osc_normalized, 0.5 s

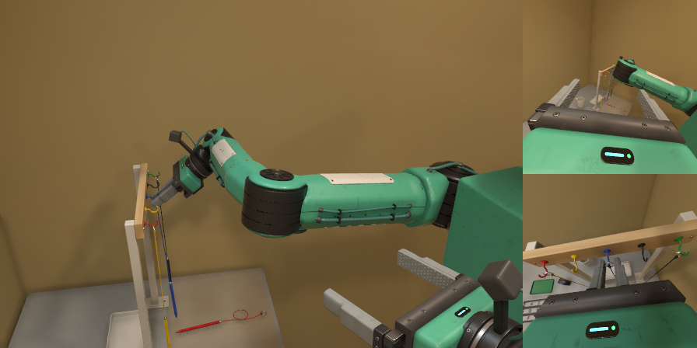R 614 -629 1297, 77 -15 -62, -19 -98 0, 17. L 467 64 1541, 28 -96 -7, -96 -28 -1, 110. Camera 731 417 1895, -31 -83 -46, -94 35 0

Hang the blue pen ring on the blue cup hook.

[-0.002, -0.004, -0.006, -0.012, -0.045, 0.000, 0.82, 0.000, 0.000, 0.000, 0.000, 0.000, 0.000, -1.00]
